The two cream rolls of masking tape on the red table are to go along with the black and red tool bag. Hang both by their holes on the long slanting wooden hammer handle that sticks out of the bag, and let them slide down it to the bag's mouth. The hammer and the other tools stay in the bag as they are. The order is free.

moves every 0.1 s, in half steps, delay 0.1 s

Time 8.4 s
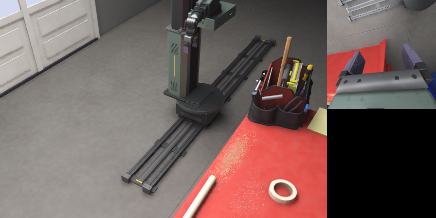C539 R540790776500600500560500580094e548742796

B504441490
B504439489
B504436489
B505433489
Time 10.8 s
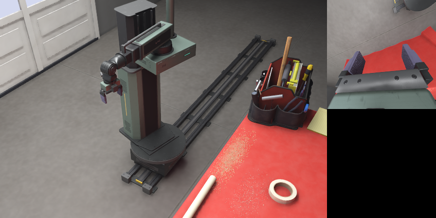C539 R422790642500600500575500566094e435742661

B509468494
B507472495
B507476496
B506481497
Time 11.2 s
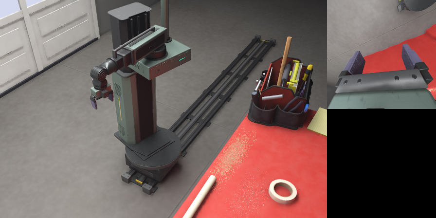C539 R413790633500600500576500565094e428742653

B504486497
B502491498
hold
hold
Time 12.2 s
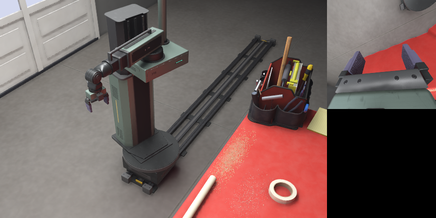C539 R409790627500600500576500565094e424742647

E558537
E591558
E613572
E619576
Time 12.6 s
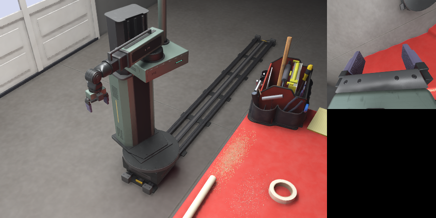C539 R409790627500600500576500565094e424742647

E606568
E577550
hold
hold
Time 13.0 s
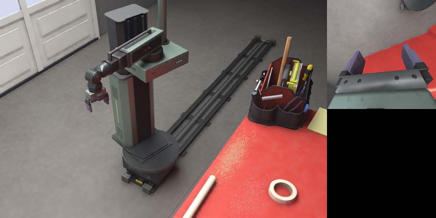C539 R409790627500600500576500565094e424742647

hold
hold
hold
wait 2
R507500493500502500460
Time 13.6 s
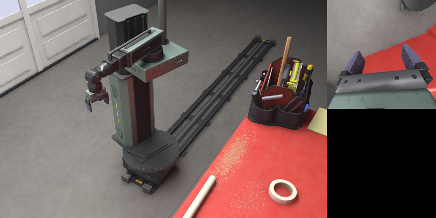C539 R409790627500600500576500565094e424742647

R518500483498504499460
R536500468497508498460
R549500455497514498500
R563500440496518495500
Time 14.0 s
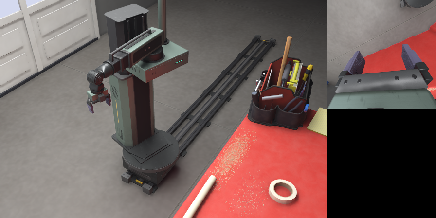C539 R415790622501600499579500561087e429742643

R573500432494518494470
R578500428494520494500
R579498426493520496500
R577498425492520495500
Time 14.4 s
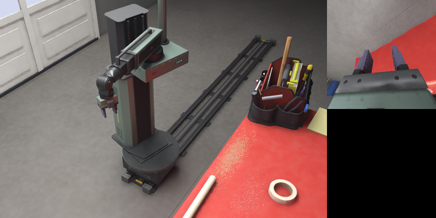C539 R430790607503600495588500548050e441742631

R577500425493520493500
R575500424494522494500
R575498424494522494500
R577496425493520493500
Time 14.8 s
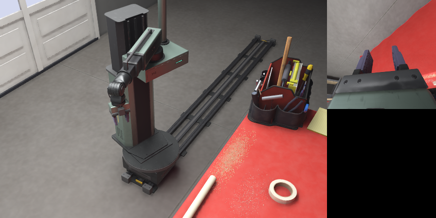C539 R445790593505599490593499536050e450742622

R576498423492520495500
R576498423493520496500
R574498423494520494500
R574498423493522493500
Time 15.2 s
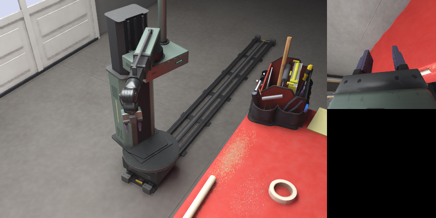C539 R464790574506599484598497519050e466742605

R575498422492522495500
R575496422493520496500
R574496423494520494500
R572496422494522494500
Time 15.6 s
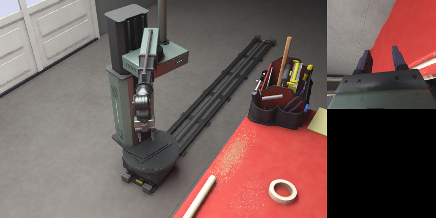C539 R478789559507598479600494505050e476742594

R573498421492522495500
R573496421492522495500
R573496421494522494500
R573496421494520494500
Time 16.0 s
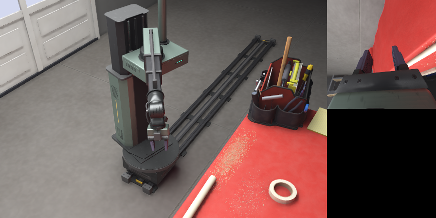C539 R496788540506596473599490486050e493741576

R570496421492520495500
R572496422492522495500
R570496421493522496500
R570496421494522494500
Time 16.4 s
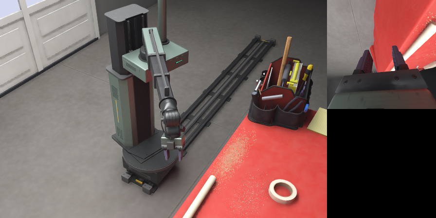C539 R512788523505594467595485471050e508742561

R570496421493522493500
R570496421492522495500
R571496424493520496500
R561496432493518496500
